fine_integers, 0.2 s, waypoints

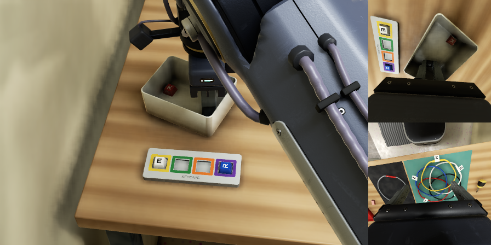R 445 24 1000, 0 0 -100, 0 100 0, 110. L 532 502 801, 0 -1 -100, 98 19 0, 16. Camera 3 391 1393, 62 18 -76, 21 -98 -6
44484,2414,99957,13,-31394,18,11000,53175,50152,80057,19922,24199,-104,1595

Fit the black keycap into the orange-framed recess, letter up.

44463,2389,99951,13,-31406,1,11000,53171,50156,82057,20022,24107,-78,1302
